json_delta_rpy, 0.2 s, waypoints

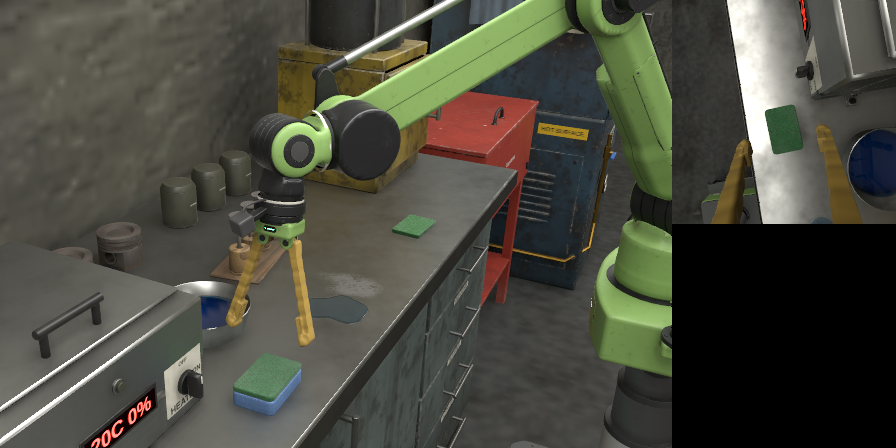R 532 722 104, -1 17 -98, 100 4 0, 96. Camera 88 1465 641, 39 -83 -40, -90 -44 3

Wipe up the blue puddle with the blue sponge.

{"arm": {"position": {"x": -0.8, "y": 0.0, "z": -26.9}}}
